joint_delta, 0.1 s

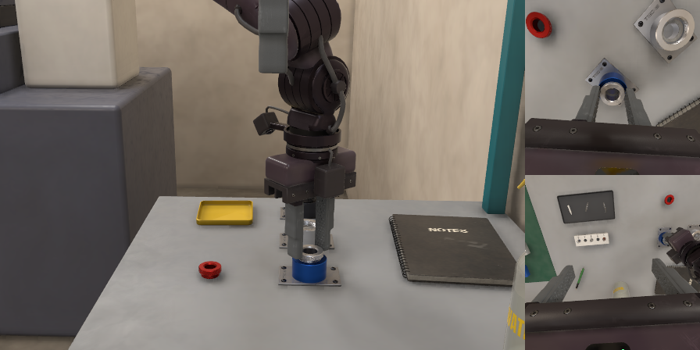R joints 133 4 -128 73 -72 50 152, 556 -58 1165, 0 0 -100, 0 100 0, 110. L joints 96 15 -124 62 -63 20 88, 599 141 897, 0 0 -100, 79 61 0, 35. Torso joints 769. Camera 564 -561 1217, -4 95 -31, 100 4 0

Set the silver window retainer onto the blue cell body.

L511493475504518519249494
